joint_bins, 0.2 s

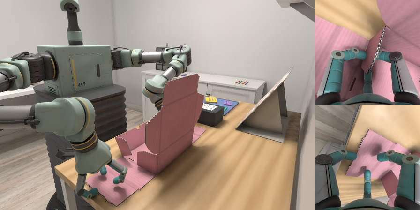R joints 81 51 -85 98 -112 91 109, 504 -234 12, 0 28 -96, 0 96 28, 51, tips 0 -36 134, 28 16 133, -28 16 132. L joints 97 27 -118 120 -162 87 49, 545 112 14, 62 2 -78, 67 -53 51, 0, tips 0 8 132, 12 -4 133, -4 -1 133. Torso joints 263. Base. Camera 879 -479 396, -58 74 -33, 79 62 1

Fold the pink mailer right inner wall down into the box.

130 129 131 129 132 130 128 65 128 129 129 128 128 128 128 128 128 128 128 128 128 128 128 128 0 128 128 128 128 128 128 128 128 128 128 128 128 128
